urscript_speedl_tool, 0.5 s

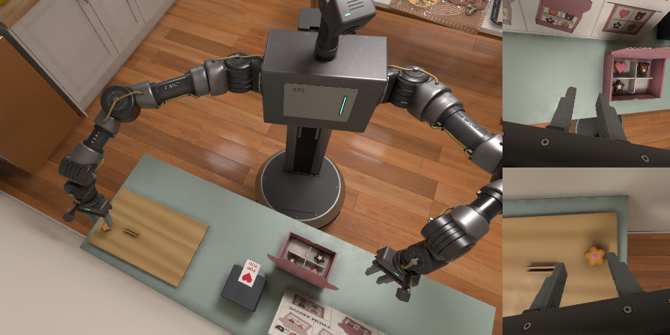R -618 1097 328, -7 95 -31, -97 1 24, 55. L 296 997 120, -35 93 -10, -77 -22 60, 28. Base. Camera 1181, -6 90 43, 100 7 0

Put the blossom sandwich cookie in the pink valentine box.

speedl(in_tool([-0.003, 0.016, 0.006, 0.00, 0.00, -0.01]), a=5) # right
rq_move(127) # right
speedl(in_tool([0.000, 0.000, 0.000, 0.00, 0.00, 0.00]), a=5) # left
rq_move(189) # left
set_base([0.000, 0.000, 0.000])
